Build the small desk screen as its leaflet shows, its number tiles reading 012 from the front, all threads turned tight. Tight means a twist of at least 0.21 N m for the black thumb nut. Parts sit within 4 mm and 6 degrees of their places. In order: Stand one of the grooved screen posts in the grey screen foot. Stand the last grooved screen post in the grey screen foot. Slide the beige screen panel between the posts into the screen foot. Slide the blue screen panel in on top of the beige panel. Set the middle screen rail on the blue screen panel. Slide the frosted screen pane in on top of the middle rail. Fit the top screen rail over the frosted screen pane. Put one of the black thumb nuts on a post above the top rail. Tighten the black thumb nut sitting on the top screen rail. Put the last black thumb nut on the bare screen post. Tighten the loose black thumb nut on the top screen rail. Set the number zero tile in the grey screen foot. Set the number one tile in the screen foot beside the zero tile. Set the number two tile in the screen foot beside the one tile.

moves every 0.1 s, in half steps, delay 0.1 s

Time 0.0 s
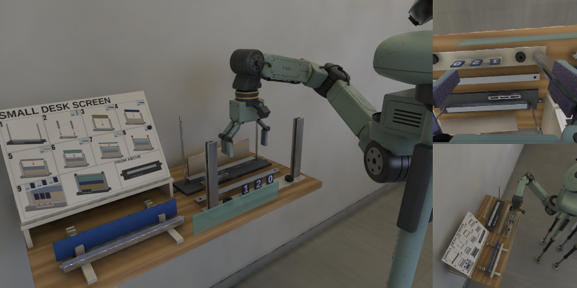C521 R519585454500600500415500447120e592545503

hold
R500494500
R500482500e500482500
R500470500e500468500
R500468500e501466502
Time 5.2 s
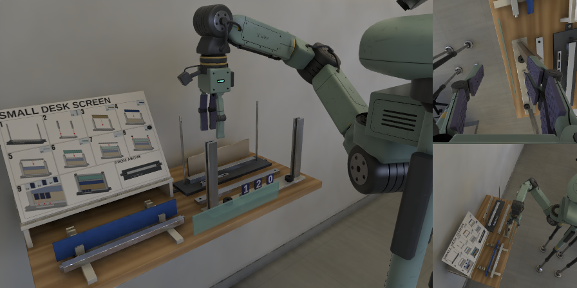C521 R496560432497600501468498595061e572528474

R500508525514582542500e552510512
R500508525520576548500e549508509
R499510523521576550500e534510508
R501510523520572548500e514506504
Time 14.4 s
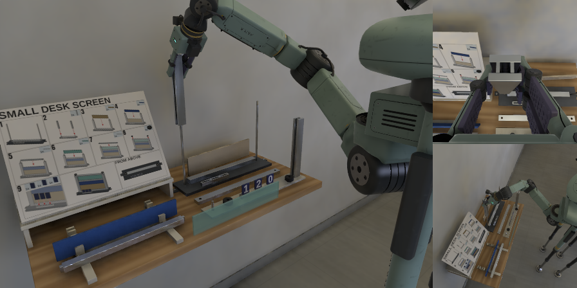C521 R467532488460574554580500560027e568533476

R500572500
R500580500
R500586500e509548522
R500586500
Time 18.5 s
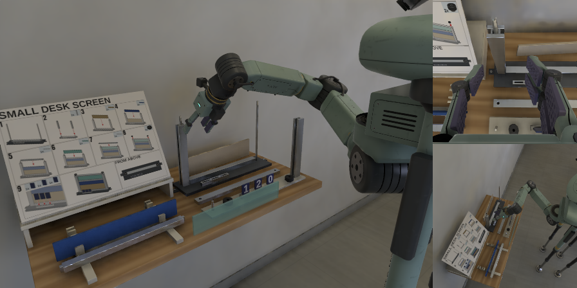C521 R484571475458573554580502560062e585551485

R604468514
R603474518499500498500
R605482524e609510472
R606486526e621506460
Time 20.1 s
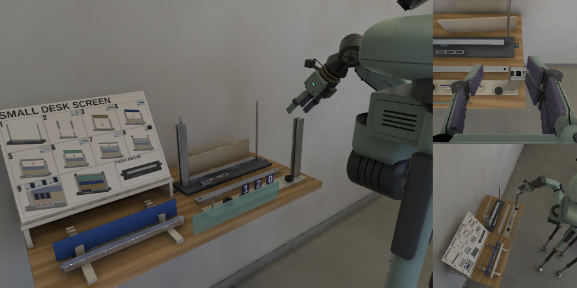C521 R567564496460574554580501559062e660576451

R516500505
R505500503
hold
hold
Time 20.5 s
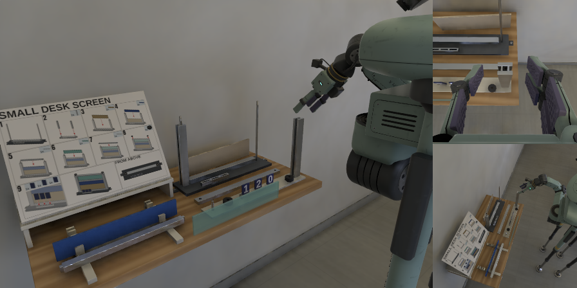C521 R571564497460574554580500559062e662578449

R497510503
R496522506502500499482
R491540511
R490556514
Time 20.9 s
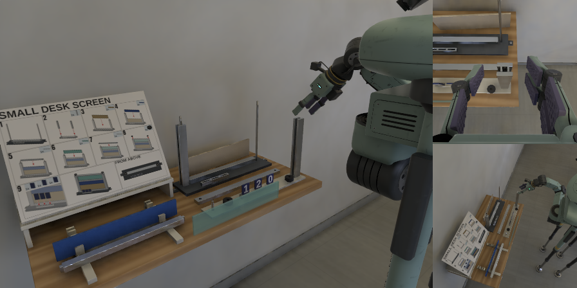C521 R570567498460574554580500559058e662579449

R489568516
R489570516500502500500
R490562514
R491548511
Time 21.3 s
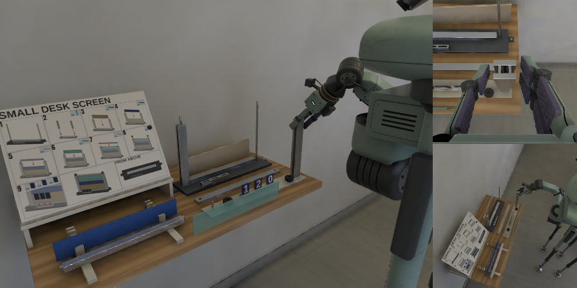C521 R568581502461574554581499559044e661589448

R496532508
R497520503
R498508501
hold
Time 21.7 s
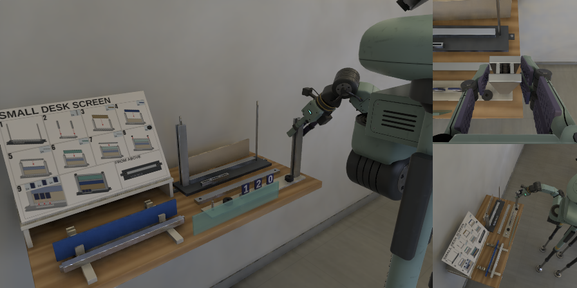C521 R567587503461574554581499559044e660594447

hold
hold
R500500500500500500460
R500500500500500500460
R500500500500500500460
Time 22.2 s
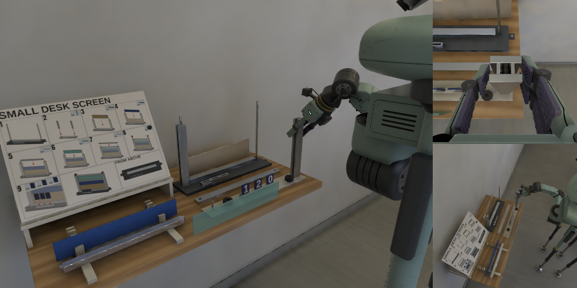C521 R567587503461574554581499559041e660595447

R500500500500500500462
hold
hold
hold
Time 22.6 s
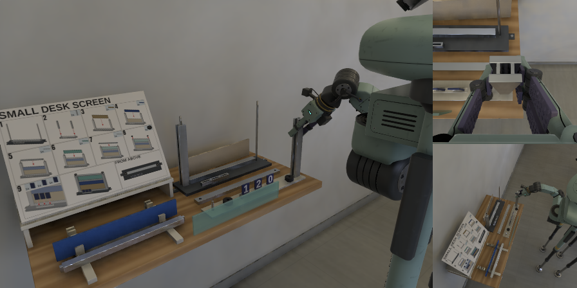C521 R567587503461574554581499559027e660595447

hold
R500494500
R500484500
R500466500
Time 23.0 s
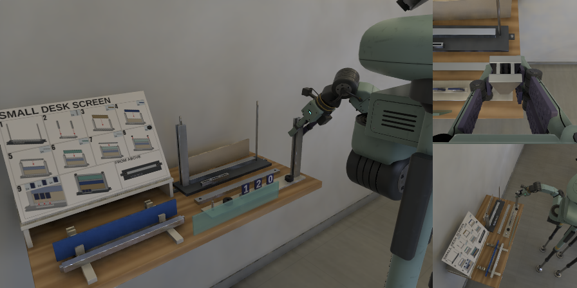C521 R567586503461574554581500559027e660594447

R500446500
R499428503
R494412506
R484406516
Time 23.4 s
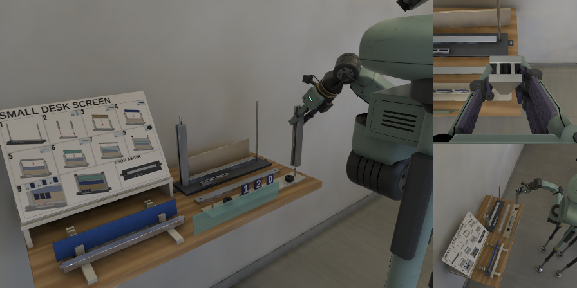C521 R567574503461574554581500559027e660586450

R475406527
R468408536
R460410545
R457412548
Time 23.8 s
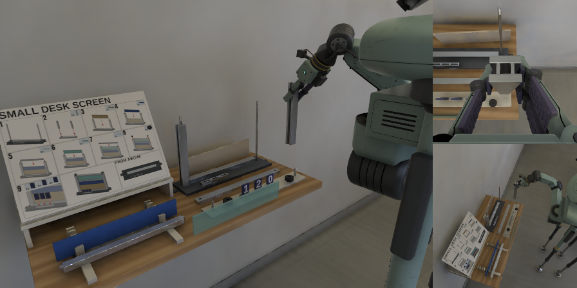C521 R561555509461575554581500559027e654569458

R457414548
R457414548
R457414548e437438532
R456418551503498501500
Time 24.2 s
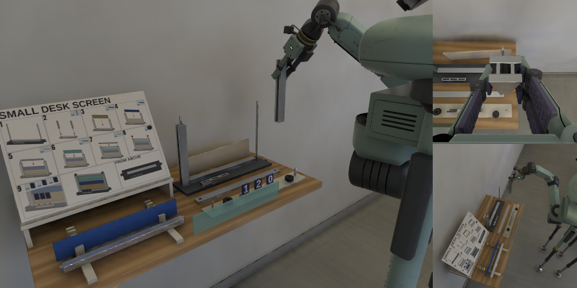C521 R552537519461575554581500559027e642553466

R454426553
R454440558
R453458560
R459480556
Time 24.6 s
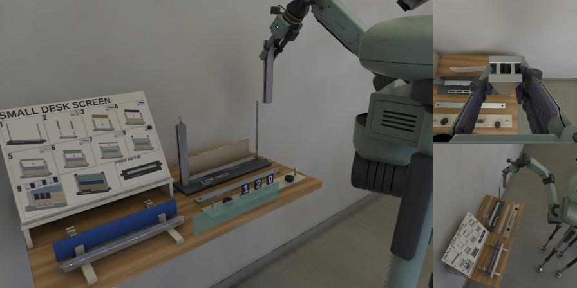C521 R542523530460575553580500560027e628541471

R467496547
R479506532
R489508516
R496508508
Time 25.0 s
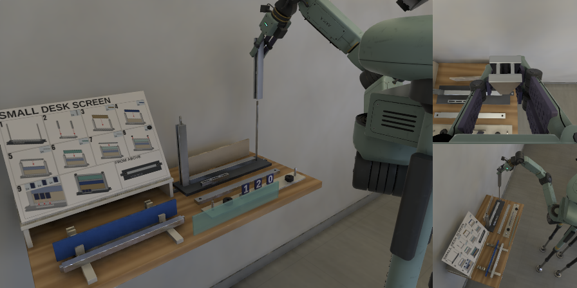C521 R536522539460574554580500560027e619537474

hold
hold
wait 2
R502502499500502500500
R502504499
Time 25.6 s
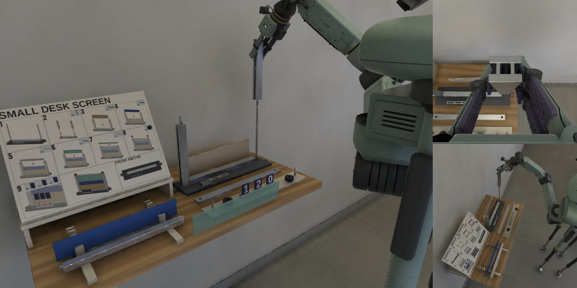C521 R535523539460574554580500560027e619538474

R502508499
R502510499
R500512500
R500510500
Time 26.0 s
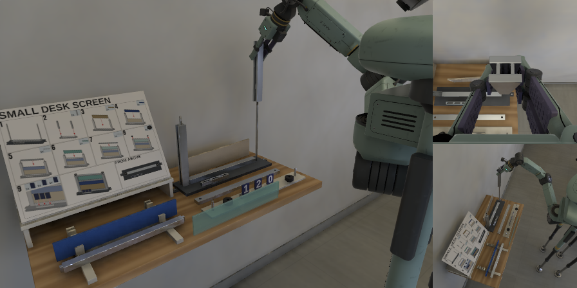C521 R536525539461574555581499559027e620539474

R500510500
R500510500
R500512500
R500510500
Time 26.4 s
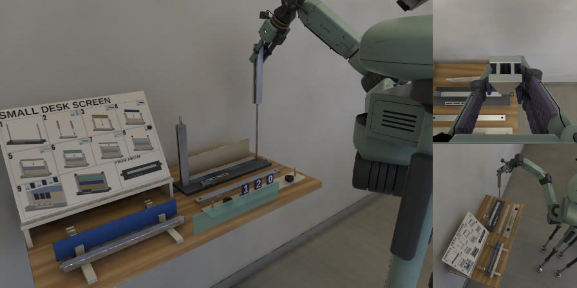C521 R536527539461574554581500559027e621540474

R501506496
hold
R503500497
R505500503
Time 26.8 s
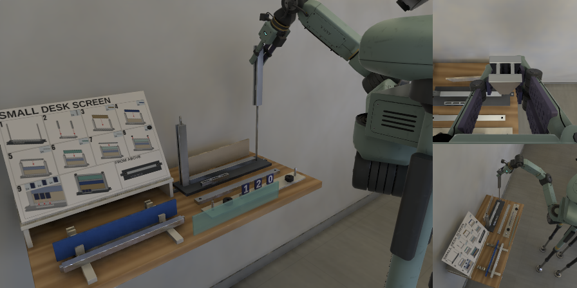C521 R536528539461574555581499559027e622541474

R502500506
R498500507499500498500
R494502502
R495502497
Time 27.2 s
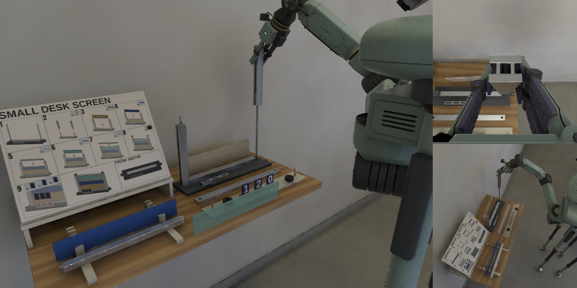C521 R536528539461575554581500559027e621541474

hold
R502504499
R502508499
R502512499
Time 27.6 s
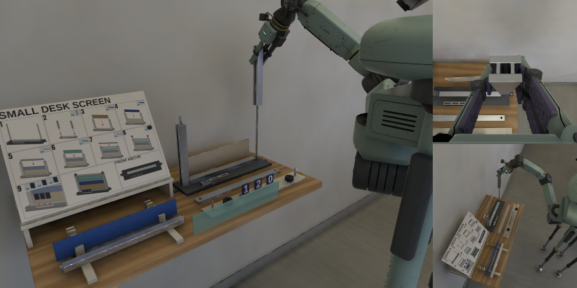C521 R536528539461574555581499559027e621541474

R500500500
R499500503
hold
hold
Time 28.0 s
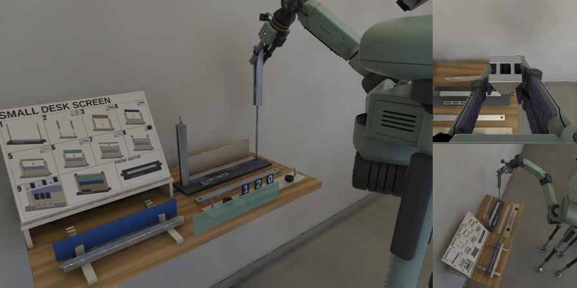C521 R536528539461574554581499559027e621541474

hold
hold
hold
R501500496
hold
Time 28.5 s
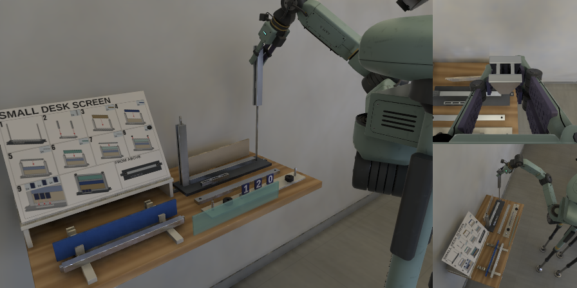C521 R536528539461574554581499559027e621541474

R504500499
R506500504
R504500507
R498500507
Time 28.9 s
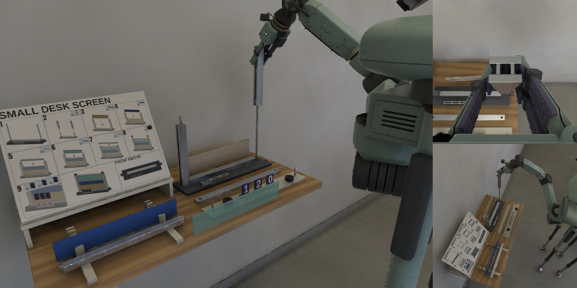C521 R536528539461574554581500559027e622541474

R494500502
R493500498
R499502496
R501502497
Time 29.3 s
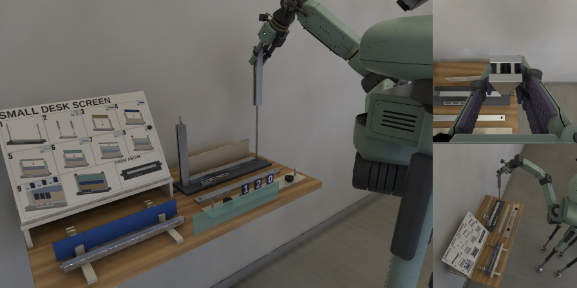C521 R535529539461575554581499559027e621541474

R504506499
R502508499
hold
hold
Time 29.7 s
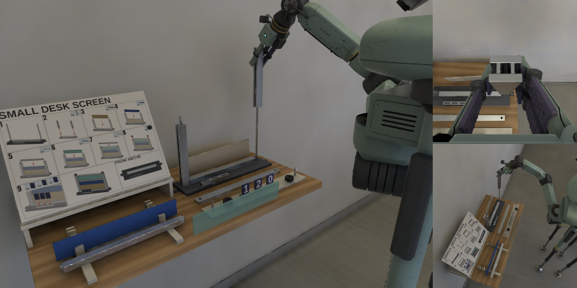C521 R536530539461574554581499559027e622542474

hold
R500508500
R500520500
R500538500
R502552499
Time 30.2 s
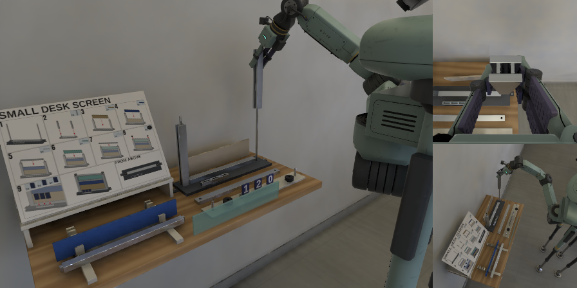C521 R536532539461574554581499559027e623543475

R502570499
R500582500
R500586500
R499586498
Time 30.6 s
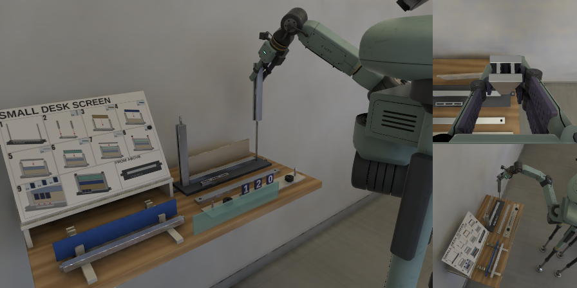C521 R536546539461574555581499559027e628552475

R502580499
R500580500
R501578502500500500500e515552499
R501572502502500499500
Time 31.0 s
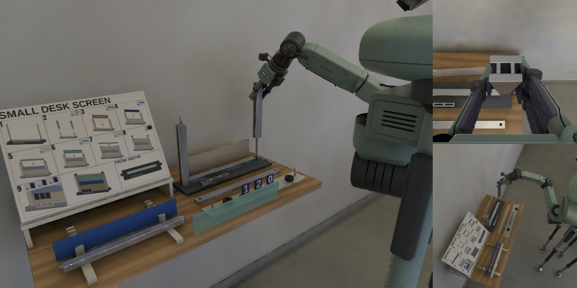C521 R536563539461574555581499559027e632562475

R501568502
R501558502501500497500
R503550503
R503542503
